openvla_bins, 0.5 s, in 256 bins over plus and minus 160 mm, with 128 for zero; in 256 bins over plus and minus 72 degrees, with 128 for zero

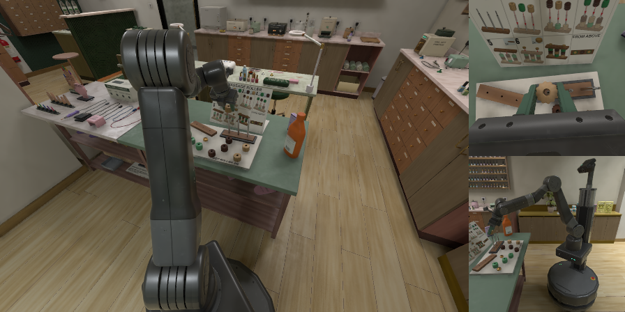R -27 -229 858, 18 31 93, 93 24 -26, 34. Base. Head -32 43. Camera 594, 0 -73 -68

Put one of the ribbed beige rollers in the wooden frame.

128 161 158 128 128 128 0 128 128 128 128 128
